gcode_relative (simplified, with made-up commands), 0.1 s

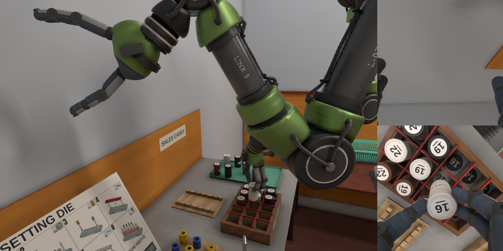R 370 -70 134, -1 0 -100, -71 71 0, 27, tips 0 -22 145, 12 22 146, -12 23 146. L 559 469 600, 88 46 -13, -11 -6 -99, 126, tips 0 75 145, 12 -74 147, -12 -74 147. Base. Camera 201 748 604, 44 -86 -28, -90 -44 -6

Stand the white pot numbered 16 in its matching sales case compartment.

T1 G91 G1 X-0.5 Y0.4 Z-1.0 A0.2 B-0.1 C0.0 S12.3
